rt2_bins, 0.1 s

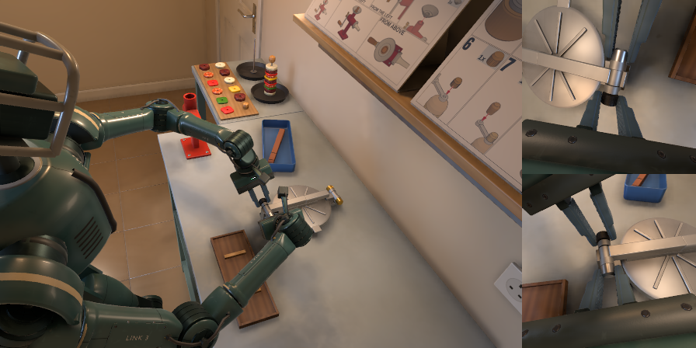R 547 103 53, -1 76 -65, 98 14 15, 19. L 534 177 57, 32 -13 -94, -94 -13 -30, 24. Base. Camera 311 -555 841, 21 72 -66, 97 -24 5

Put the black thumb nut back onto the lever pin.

0 128 128 128 128 128 128 254 128 128 128 128 127 128 173 128 128 128
